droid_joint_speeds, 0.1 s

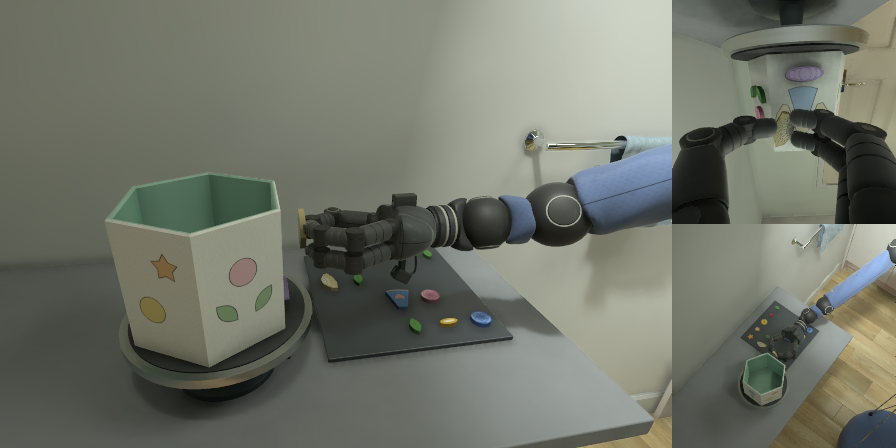R joints 48 55 -85 101 11 28 -26, 756 -90 178, 35 94 0, -93 35 11, 15, tips 0 -19 159, 15 16 159, -15 19 161. Torso joints 822. Camera 346 129 408, 76 -50 -42, -54 -84 2

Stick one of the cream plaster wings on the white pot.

[0.01, -0.09, 0.03, -0.02, -0.06, -0.07, 0.09, 1.00, 0.000, 0.000, 0.000, 0.000, 0.000, 0.000, 0.000, 0.000, 0.000, 0.001]
